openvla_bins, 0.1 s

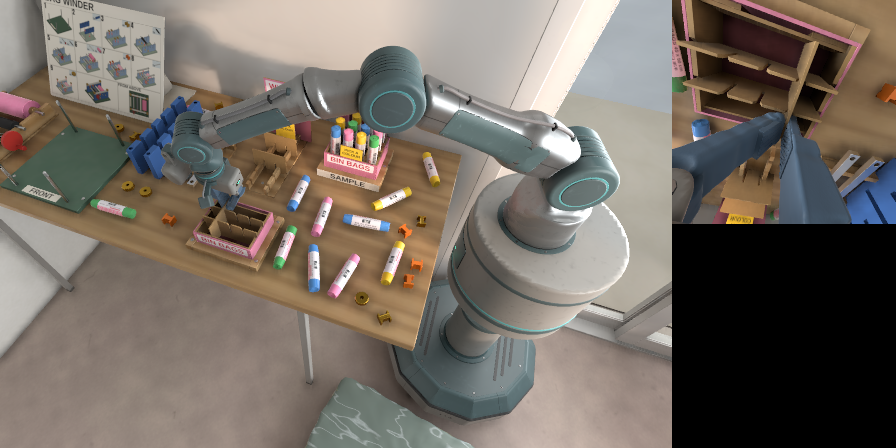R -263 -51 983, 2 44 90, -94 -29 17, 2. Base. Camera 827, 2 -59 -80

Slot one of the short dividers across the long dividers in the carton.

128 128 128 127 128 128 33 128 128 128
